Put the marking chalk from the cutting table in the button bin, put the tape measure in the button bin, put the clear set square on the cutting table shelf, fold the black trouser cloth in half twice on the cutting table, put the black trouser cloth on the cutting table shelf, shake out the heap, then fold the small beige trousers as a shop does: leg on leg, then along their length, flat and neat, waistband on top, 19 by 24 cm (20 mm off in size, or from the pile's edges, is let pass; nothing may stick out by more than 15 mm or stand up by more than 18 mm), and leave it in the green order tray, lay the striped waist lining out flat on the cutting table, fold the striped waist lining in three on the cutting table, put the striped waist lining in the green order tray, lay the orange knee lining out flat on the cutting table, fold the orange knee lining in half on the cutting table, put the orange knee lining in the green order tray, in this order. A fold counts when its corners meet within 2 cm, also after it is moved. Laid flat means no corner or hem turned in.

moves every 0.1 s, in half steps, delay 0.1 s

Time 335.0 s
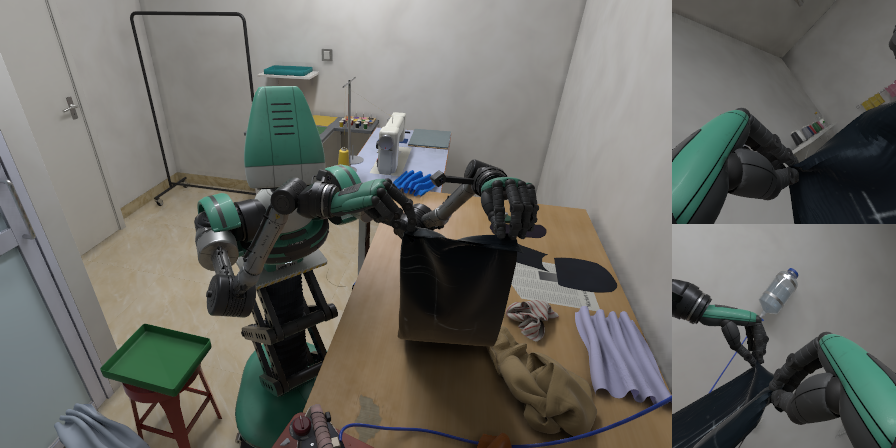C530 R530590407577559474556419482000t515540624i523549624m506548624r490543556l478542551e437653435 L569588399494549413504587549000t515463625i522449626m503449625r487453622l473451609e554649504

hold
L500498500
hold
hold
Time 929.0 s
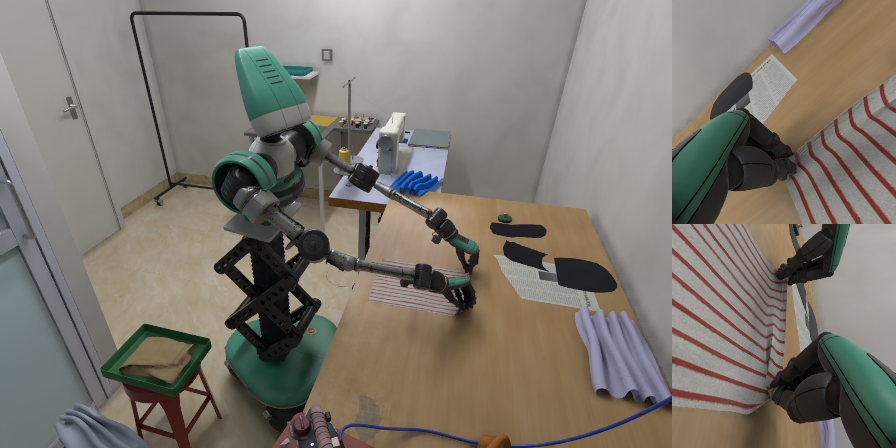C530 R598724501550583477560485578000t516543623i522551626m505544624r487547621l472549610e480668506 L616724552515599494409517538000t517454625i521445627m504456624r487453622l473451609e525665621

R500498498
L500500500
hold
hold
R504500500498500498500 L504500500500500498500
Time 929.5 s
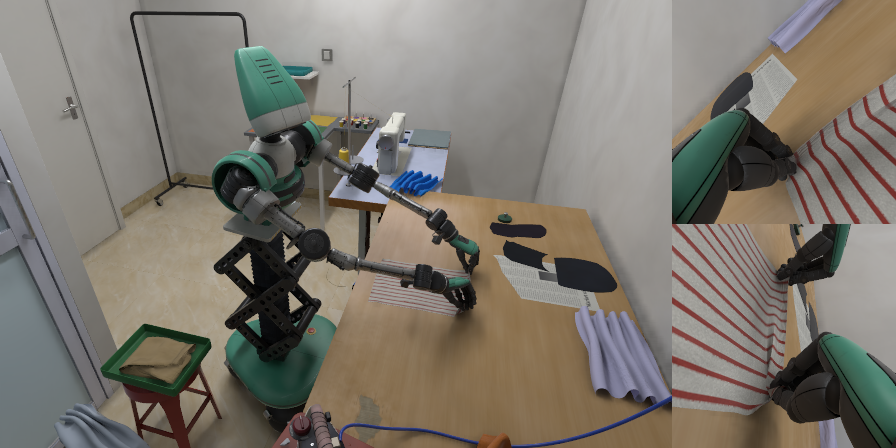C530 R598724501550583477560485578000t516543623i522551626m505544624r487547621l472549610e481667507 L616724552516599494409517538000t517454625i521445627m504456624r487453622l473451609e524664620

R506502497496500496500 L506502499498500496500
R508504497495502494500 L506504497497500494500
R508504497495502494500 L506504497
R506504499495502494500 L508504497500500496500
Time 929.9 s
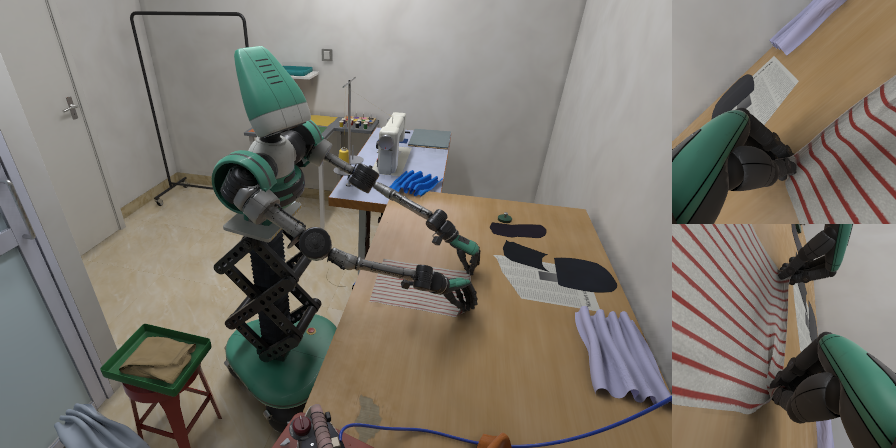C530 R599724501552582475560486579000t516543623i522551626m505544624r487547621l472549610e482667508 L617724551518598492410519538000t517454625i521445627m504456624r487453622l473451609e524664619

R506504497 L508504499497500494500
R504504498498500498500 L504504500
hold
hold
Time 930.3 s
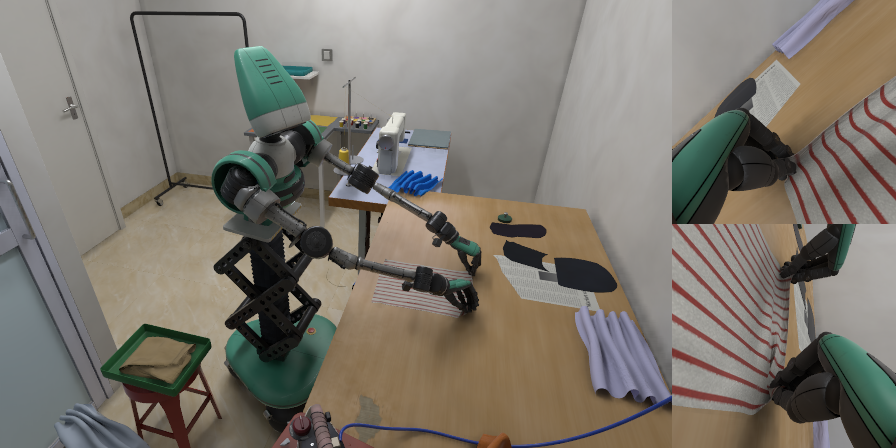C530 R600726500554580472560486578000t516543623i522551626m505544624r487547621l472549610e483667509 L619725551521597491410523538000t516454625i521445627m504456624r487453622l473451609e524664618

hold
R500498500t503526487i497480491m500495497 L500498500t503469484i498524490m501506496
R500496500t501515492i498489495m500503499r499507501l499505501 Lt501482491i499515494m500498499r499494501l498494502
R502494500t499494499i499509500m500514501r499518502l498515501 L502494502500500498500t499506499i500495500m500481504r499484501l498487502
R502494500t499479502i499519500m500527503r500527502l499522500 L502492500t499520500i500484499m500475503r499477500l500476500
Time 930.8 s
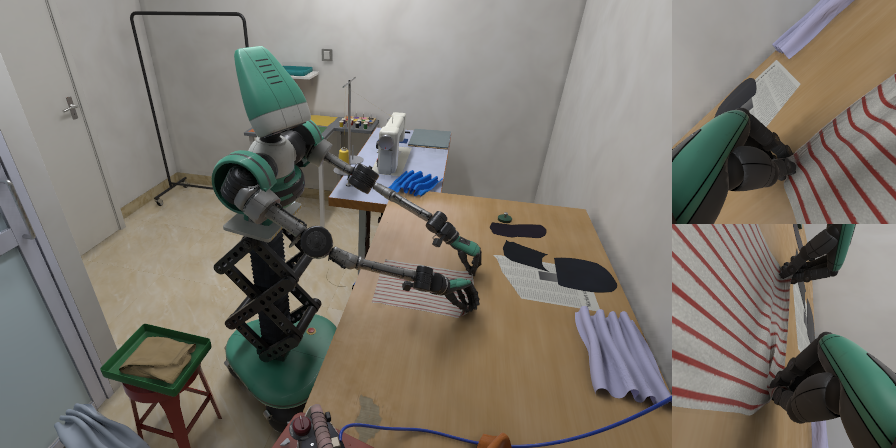C530 R600725500554579472560486579000t516543623i521552626m504545623r487550622l472552610e483667509 L619725551521597491410523538000t516453624i522444627m503455624r487450622l472448610e524664618

Rt500476502i500519500m499522502r500519500 L500496500500500498500t499525500i498483499m501478501r500482500l501480499
R498498500i500516499m500515500r501510498l501509499 Lt499524500i499484498m501487498r501492499l501488499
Rt500492500i500507499m500507499r501503498l502507499 Lt500512500i500494499m501493499r501494499l501495499
Rt500499500i500502499m501504500
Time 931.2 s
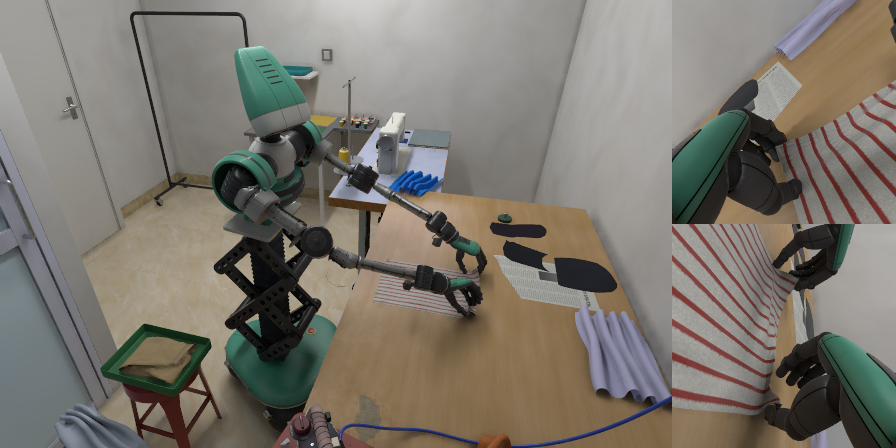C530 R601724500554579472560486579036t515521624i521572626m504570625r487572622l471571610e483666509 L619724551522597491411524538034t515478624i521427626m504430625r487431622l472426610e524664618

Rr500501500 Li500501500m500498500
Rl500501500 L500498500l500499500
Lt500499500
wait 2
R498476498506504503500 L496478502498500498500
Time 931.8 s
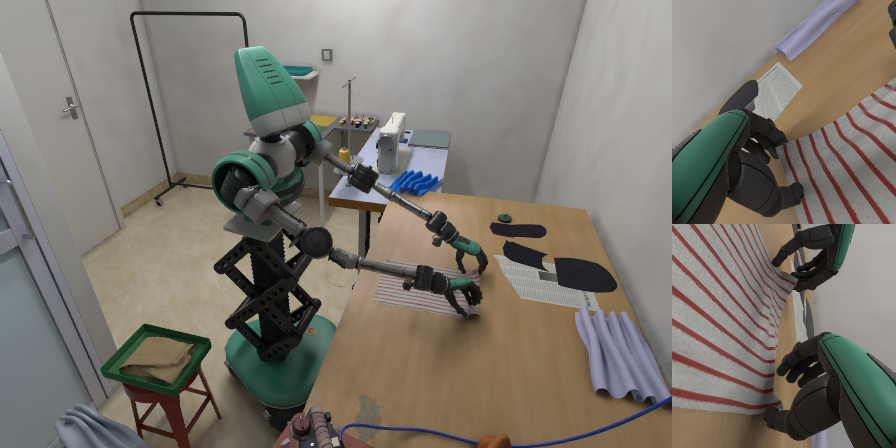C530 R601724500554579472560486579037t515521624i521573625m504573625r487574622l472576609e483667509 L619724551522597491411524538037t515479624i521427625m504427625r487426621l473424609e524664618

R494454497513510507500 L493456507498500496500e513504551
R490444497515512508500 L491446511499500494500e514500555
R488450499513510509500 L491450509500500496500e511500543
R492468497509506505500 L495470507e505500524
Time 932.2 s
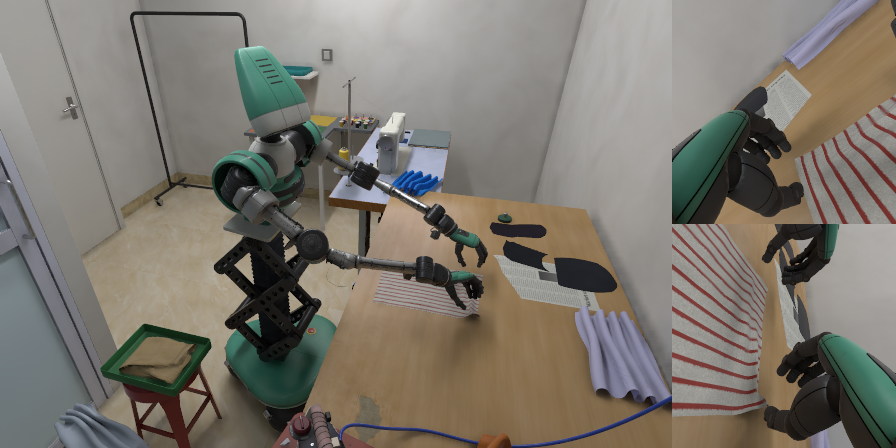C530 R599716500549584476566483573037t515521624i521573625m504573625r487574622l472576609e480667504 L618715552525596490411527538037t515479624i521427625m504427625r487426621l473424609e526665627

R498490498 L500490502498500500500
L502498500
hold
R498496500500502500500t500503500i500498500m500498500r500497500l500498500 L496498500t500498500i500503500m500503500r500503500l500503500
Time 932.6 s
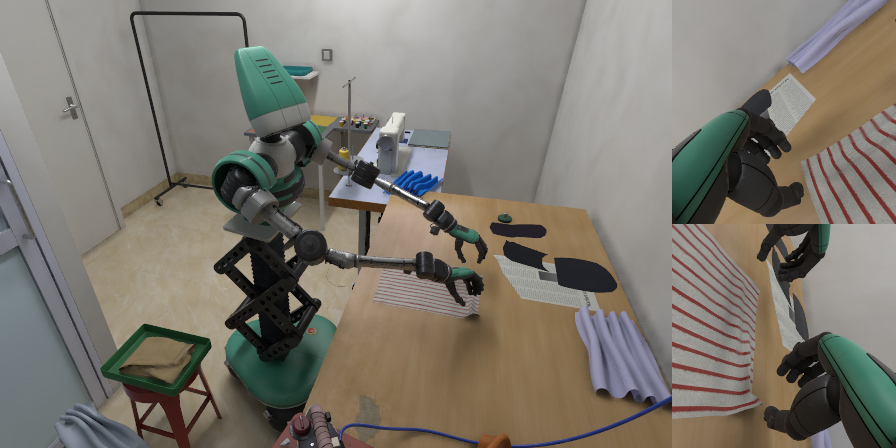C530 R598713500547585477568482571037t515521624i521573625m504573625r487574622l472576609e479666501 L618713553525596489411528537037t515479624i521427625m504427625r487426621l473424609e527665630

R486490503502506502500t500504499i500499500m500499500l500497500 L485494506t500496500i500502500m500501500
R471484507507512505500t500513497i500494499m500497499e466510461 L471488513t501486497i500507499m500503499
R451476511511518507500t499501500i500498500m500498500e450512445 L454482521502500502500t500498500i500501500m500501500
R437468517513524509500t500507499i500497500 L442476526502502504500t500490498i500506499m500504499
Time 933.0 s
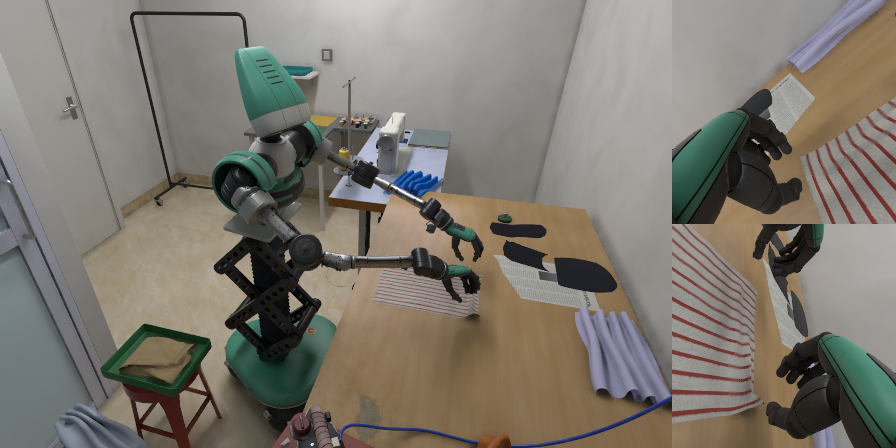C530 R594711501543587477572482566027t515528623i521570625m504571625r487571622l472573609e475667497 L614711554526596489411528537026t516471623i521431625m504429625r487429621l472427609e526667634

R431466517515526510500t500494502i500501501 L435472529t499506502i500498501m500500501
R431466517515528510500t500496501 L435472531t499505501
R433466517515528510500 L435474531500502504500e492500561
R433468517515528510500 L435476529t500503500i500499500
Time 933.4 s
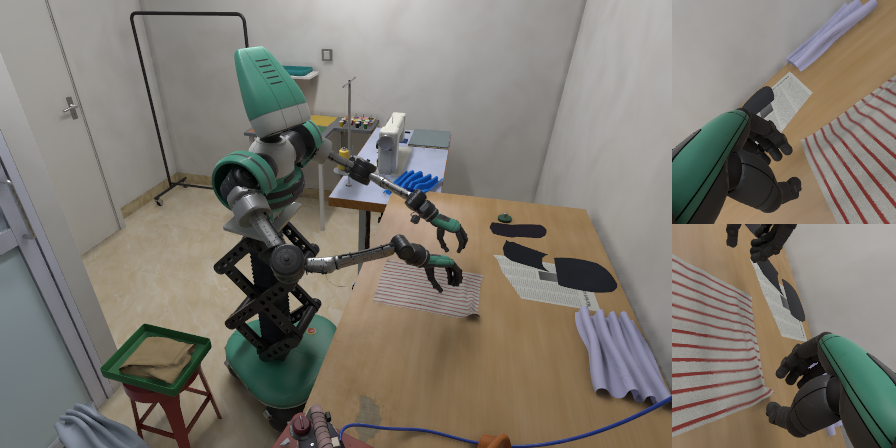C530 R580704505533592478585481549030t515525624i521570625m504570625r487571622l472573609e463670487 L600706561524596490411526538029t515475624i521431626m504430626r487429621l472427609e525670648

R429476518517528510500 L431480529503502506500
R425488518517528508500 L427488528503502506500
R423494518515530504500 L427492528503502506500
R422498520515530504500 L425494528503502506500
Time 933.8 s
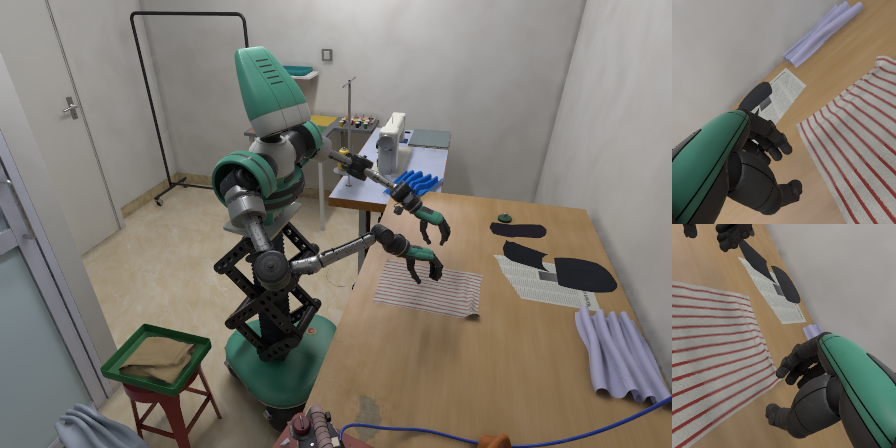C530 R564701509524595483594481528031t515524624i521570625m504570625r487571622l472573609e453672482 L585703567521597491411523540031t515476624i521430626m504430626r487429621l472427609e522670660

R422500520515530504500 L425494530503502506500e485494544
R424500520515530504500 L425494530503502506500e484492542
R424500520515530504500 L425496528503502508500e484494540
R422500520515530506500 L425496528503502508500e484494536
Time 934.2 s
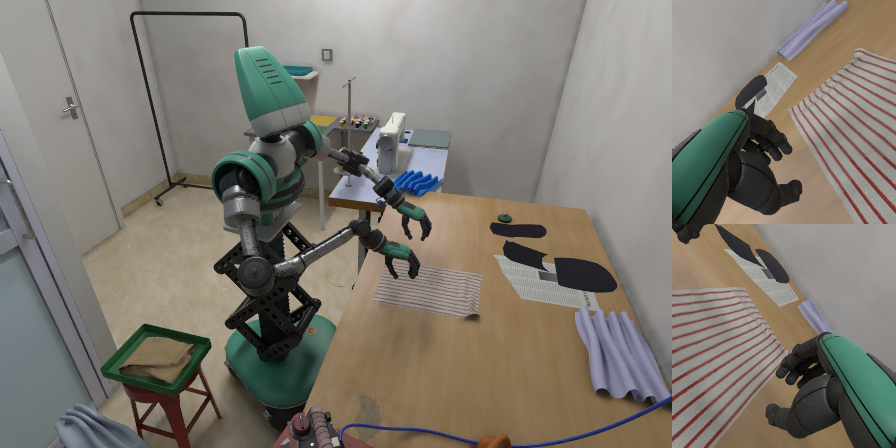C530 R550700513520597487598481508031t515524624i521570625m504570625r487571622l472573609e441675480 L571701573519598492411520541031t515476624i521430626m504430626r487429621l472427609e519669669

R422500520515530506500 L425496528503502506500e484494536
R426500520515528504500e459500494 L426496526503502506500e483494532
R439502514511524505500 L438498523
R457500511508516503500 L458496517502500504500
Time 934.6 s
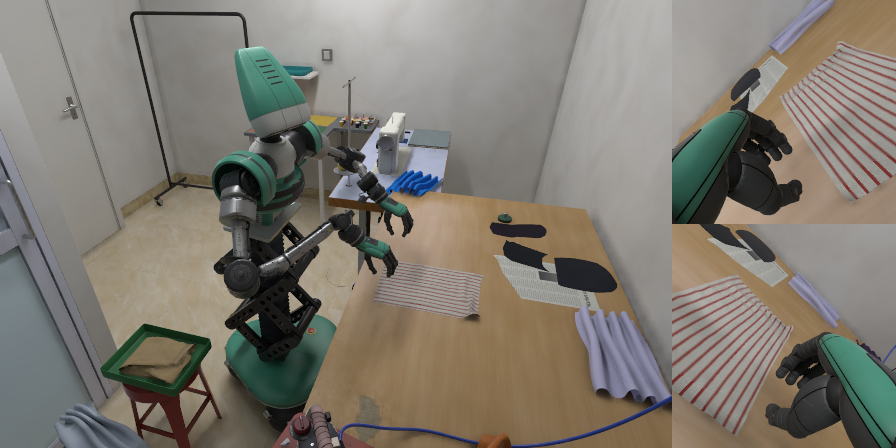C530 R531700519516599495597484483031t515524624i521570625m504570625r487571622l472573609e432677479 L553701579514599493411516543031t515476624i521430626m504430626r487429621l472427609e515668677

R477502506504508504500 L479500508
L494500503
hold
R502500498500500500500
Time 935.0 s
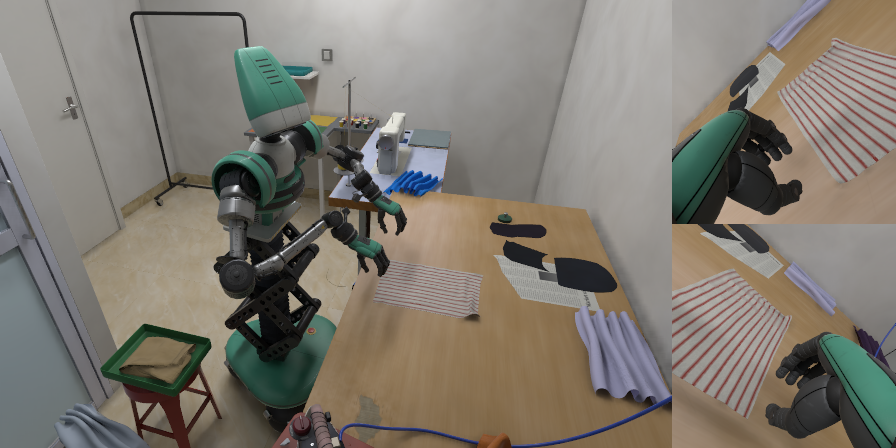C530 R527700520514599497596485477031t515524624i521570625m504570625r487571622l472573609e428677479 L549700581513599494411515543031t515476624i521430626m504430626r487429621l472427609e513668679

hold
hold
hold
B506500500
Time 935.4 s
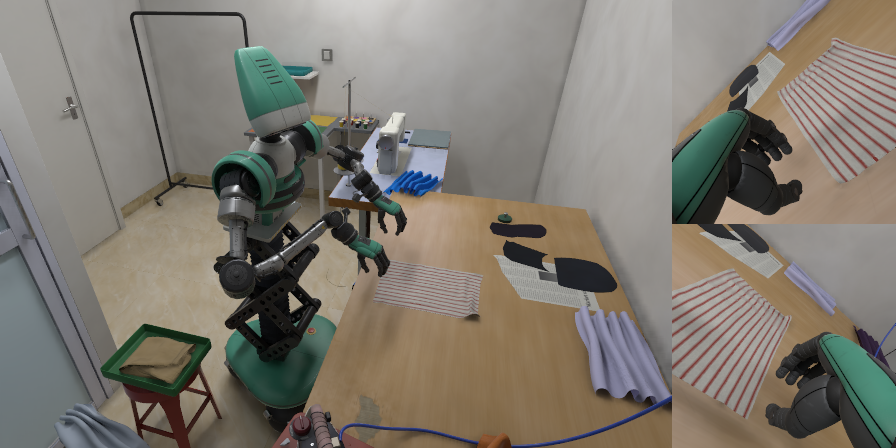C530 R527701520514599497596485477031t515524624i521570625m504570625r487571622l472573609e428677479 L549700581513599494411514543031t515476624i521430626m504430626r487429621l472427609e513668679

B515499501
B523498501
R508504497 L508504495500500502500 B524498501
B518499501
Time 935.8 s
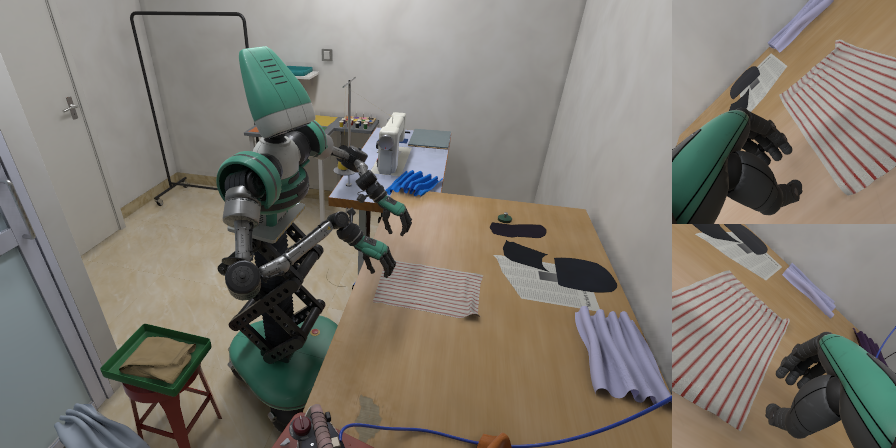C530 R531700518515599496596485477031t515524624i521570625m504570625r487571622l472573609e433677476 L553700580514599494411515543031t515476624i521430626m504430626r487429621l472427609e518668677

B508499501
hold
hold
hold
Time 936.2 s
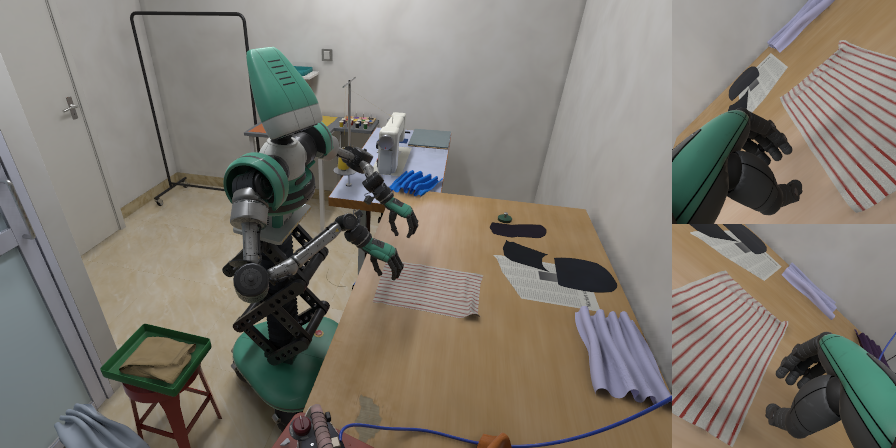C530 R536700516514599497596485477031t515524624i521570625m504570625r487571622l472573609e438677474 L558700577513599494411514542031t515476624i521430626m504430626r487429621l472427609e523668675

hold
hold
hold
hold
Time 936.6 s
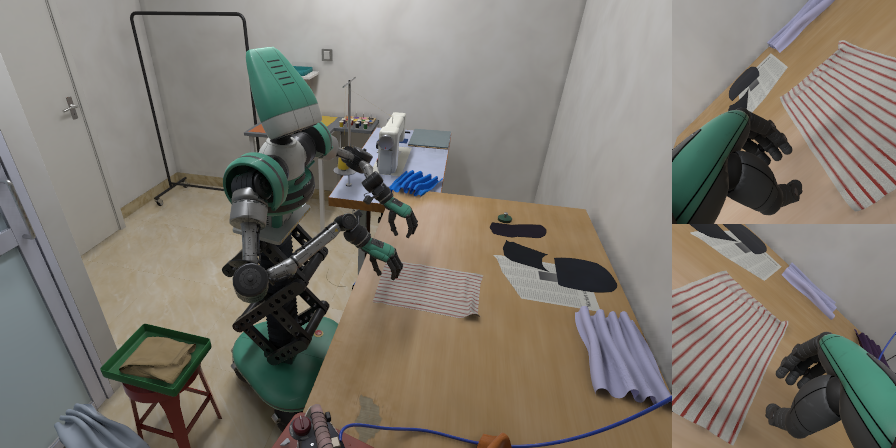C530 R537701516514599497596486477031t515524624i521570625m504570625r487571622l472573609e438677474 L559701577513599494411514542031t515476624i521430626m504430626r487429621l472427609e522668675

hold
hold
R502502500t500501500i500499500 L500502500i500501500m500501500
R500510500500498502500m500499500r500499500l500499500 L498510496500502502500t500499500r500501500l500501500
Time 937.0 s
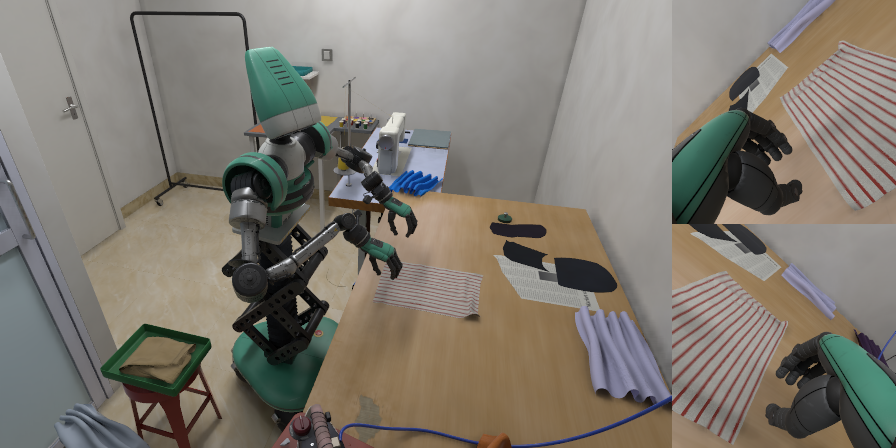C530 R536700516514599497596485477031t515524624i521570625m504570625r487571622l472573609e438677474 L558700577513599494411514542031t515476624i521430626m504430626r487429621l472427609e522668675

R498520502500494504500 L495518492502504504500
R500530504501490506500 L491530487503504506500
R501540506501488508500 L490540483503506508500
R501546506501488510500 L490544481503508508500
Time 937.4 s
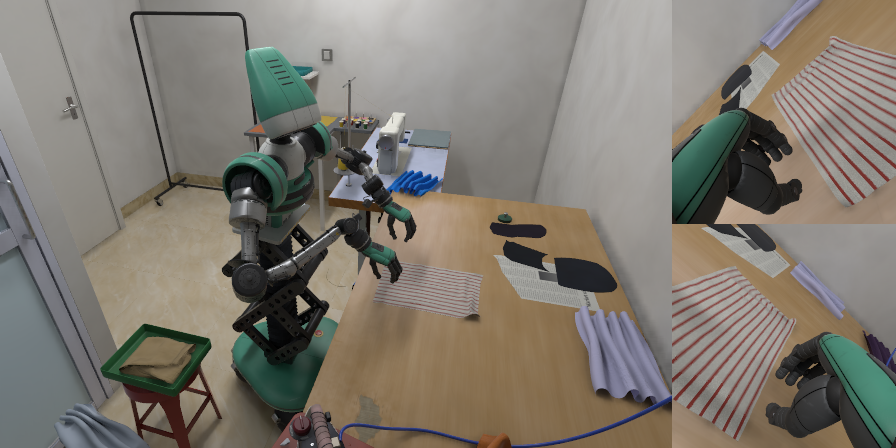C530 R536706517511599498598489482029t515525624i521569625m504569625r487570622l472572609e437677475 L557705575509599495411511545029t515475624i521431626m504431626r487430621l472428609e522669674

R501546506503488508500 L488544481503508508500
R501546506503490508500 L488544483503506506500
R500548504501492508500 L493542489503504506500
R500548504501492506500 L495542490503502506500
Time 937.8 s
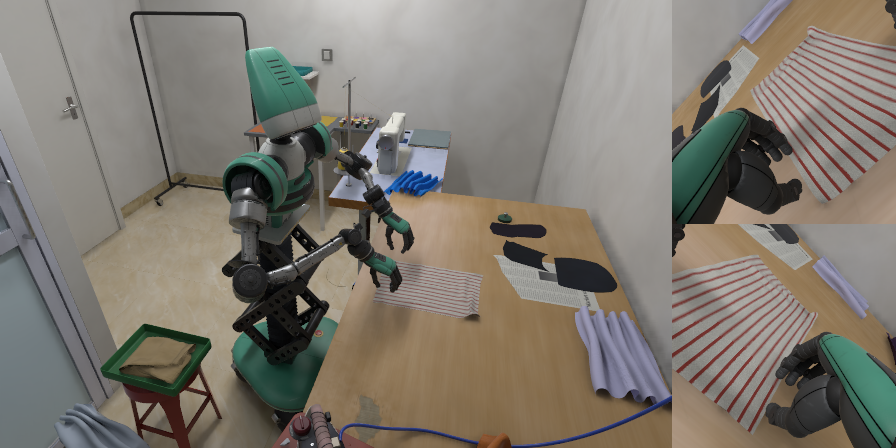C530 R536715518505600499599495489029t515525624i521569625m504569625r487570622l472572609e437678475 L555714572505600497413505549029t515475624i521431626m504431626r487430621l472428609e522673671

R498546504501494506500 L495542492505502506500
R498538504500496504500 L497534494502502504500
R500526502500496504500 L498524496
R500514502 L498512498500500502500
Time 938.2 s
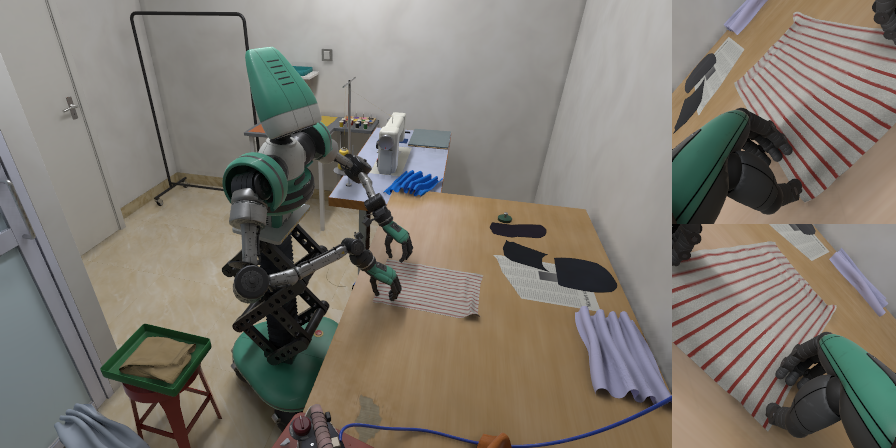C530 R536725519501600500600499494029t515525624i521569625m504569625r487570622l472572609e437680477 L554723570500600500414501551029t515475624i521431626m504431626r487430621l472428609e521676668

R500504500
L500500500
hold
hold
R498502500 L498502498
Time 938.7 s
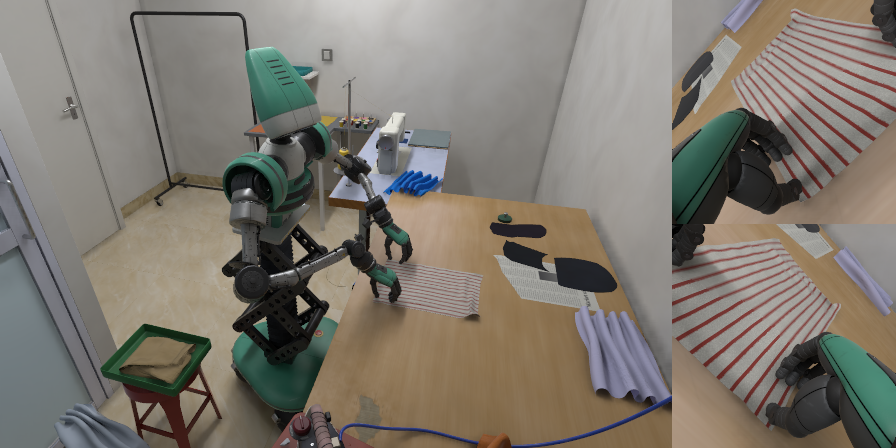C530 R536726519500600500600500495029t515525624i521569625m504569625r487570622l472572609e437680477 L554724570500600500414500551029t515475624i521431626m504431626r487430621l472428609e521677668

R498504502 L498504498
R496504502 L498506498
R496504502 L498504496
hold
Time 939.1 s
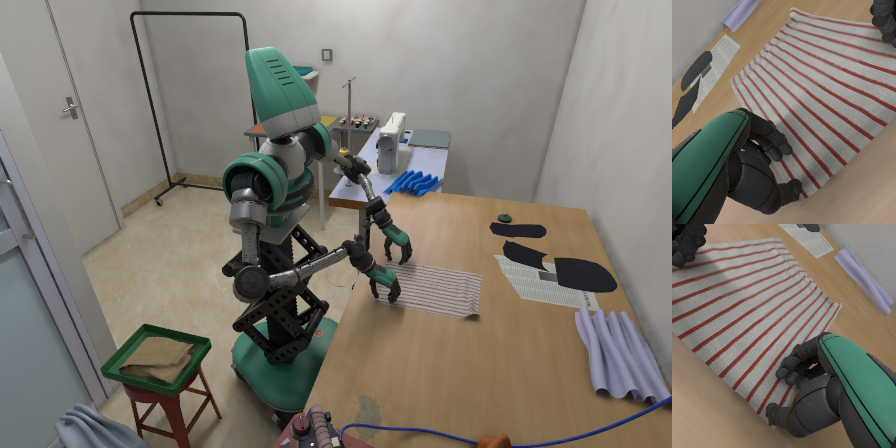C530 R535727519500600500600500495029t515525624i521569625m504569625r487570622l472572609e437680477 L553725570500600500414500551029t515475624i521431626m504431626r487430621l472428609e520677668

L498500500
R500500500
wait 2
R500502500 L500502500
R500504500 L500504500e504496500
R500504500
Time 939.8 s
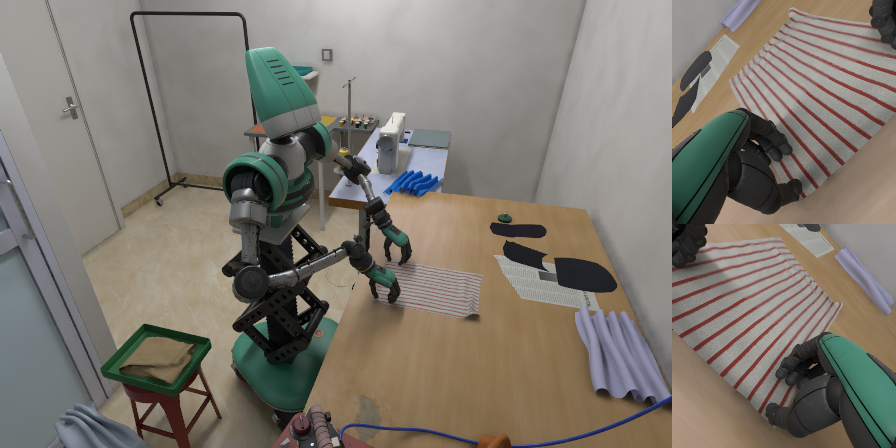C530 R535727519500600500600500495029t515525624i521569625m504569625r487570622l472572609e437681478 L553726570500600500414500551029t515475624i521431626m504431626r487430621l472428609e520677667

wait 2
L500500500
hold
R500502500 L500502500
R500504500 L500506500
hold
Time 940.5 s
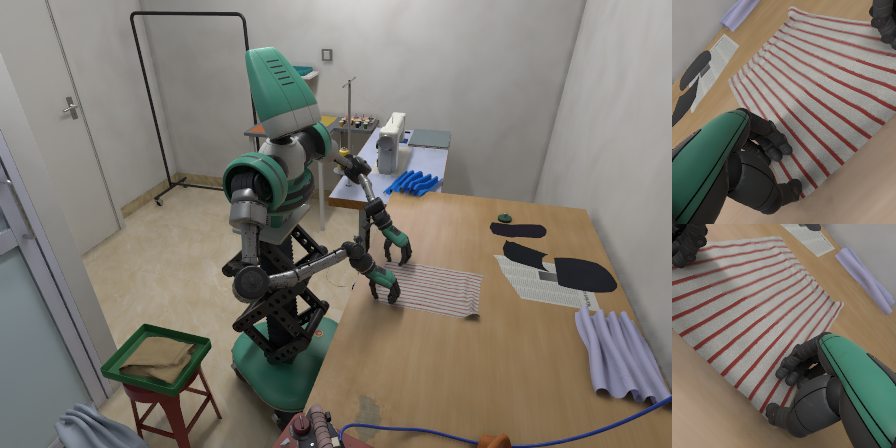C530 R535728519500600500600500495029t515525624i521569625m504569625r487570622l472572609e437681478 L553726570500600500414500551029t515475624i521431626m504431626r487430621l472428609e521677667

hold
R500504498
hold
hold
L500504500
L500506500
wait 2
R502504500t500505500i500495500m500496500r500495500l500495500 L502506498t500496500i500505500m500505500r500505500l500505500
R504504500 L504506498
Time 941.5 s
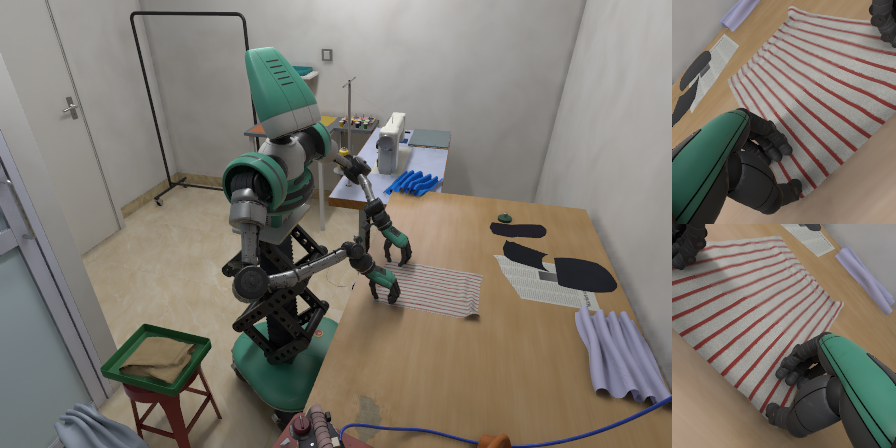C530 R535728519500600500600500495029t515525624i521569625m504569625r487570622l472572609e437681478 L553727569500600500414500551029t515475624i521431625m504431625r487430621l472428609e520677667

R506504499i500495500m500496500r500495500l500495500 L504506498t500496500i500505500m500505500r500505500l500505500
R508506499t500505500i500495500m500496500r500495500l500494500 L506506497t500496500i500506500m500505500r500505500l500505500
R508506499i500495500m500496500r500495500l500494500 L506506497t500496500m500505500r500505500l500505500
R506504497t500505500i500495500m500496500r500495500l500494500 L506506497t500496500i500505500m500505500r500505500l500505500
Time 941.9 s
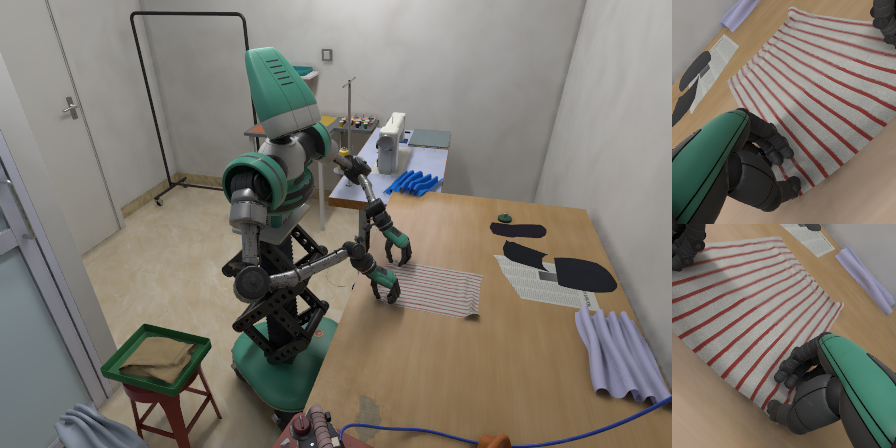C530 R536728519500600500600500495020t515529624i521563626m504564625r487564622l472566609e438681478 L554727569500600499414500551019t515472624i521437626m504437625r487436621l472434609e521677667

R508506497t500505500i500494500m500496500r500495500l500494500 L506506497t500496500i500506500m500505500r500505500l500505500
R508506499t500505500i500494500m500496500r500495500l500494500 L506506497t500496500i500506500m500505500r500505500l500505500
R508506499t500506500i500494500m500496500r500495500l500494500 L506506497t500495500i500506500m500505500r500505500l500505500
R506506499t501506499i500494499m500496500r500495500l501494500 L506506497t500495500i500506500m500505500r500505500l500505500
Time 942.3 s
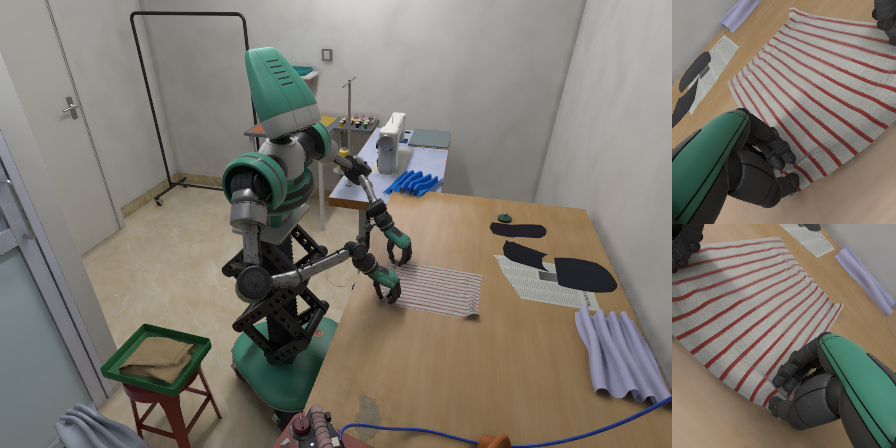C530 R538728519500600500600500495011t515533625i521557626m504560625r487558622l472559610e439682479 L555727568500600499414500551010t515468624i521443626m504442625r487442622l472440609e521677666

R504506500t501506499i500494499m500496500r500495500l501494500 Lt500495500i500506499m500505500r500505500l500505500
Rt500506500i500494499m500495500r500495500l501495500 Lt500495500i500506499m500505500r500505500l501505500
Rt500505500m500495500r500494500 Lt500499500m500505500r500505500l501505500
Rt500500499i500495499m500495500 Lt501493498m500502499r500504500l501504500
